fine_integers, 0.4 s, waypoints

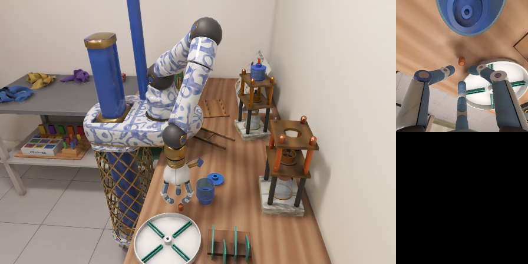R 165 -372 67, -1 -1 -100, 9 -100 1, 32, tips 0 -24 146, 21 12 146, -21 12 147. Base. Camera 287 -1049 762, -6 85 -53, 100 7 -1
16470,-37171,6734,31288,1421,-120,3204,0,-2426,14639,2059,1175,14646,-2087,1205,14680,0,0,0

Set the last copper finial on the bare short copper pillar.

17127,-36556,2226,31293,1425,-121,3213,0,-2345,14656,2090,1183,14657,-2076,1182,14684,17,6,1
